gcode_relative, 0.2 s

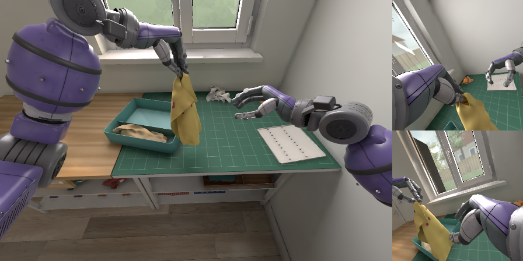R 518 -104 260, 13 85 -50, 97 -1 23, 36, tips 15 21 124, 21 73 125, 4 73 125, -13 72 122. L 558 54 349, 16 -37 -91, -70 61 -37, 0, tips 15 -38 126, 22 -51 126, 2 -47 125, -13 -47 122. Base. Head 2 45. Camera 168 3 515, 71 3 -71, 4 -100 0

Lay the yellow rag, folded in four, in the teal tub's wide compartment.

T1 G91 G1 X-2.1 Y4.0 Z3.1 A5.3 B2.1 C-0.2 S36.0
T2 G91 G1 X0.9 Y-5.3 Z0.9 A-0.1 B0.0 C-5.1 S0.0
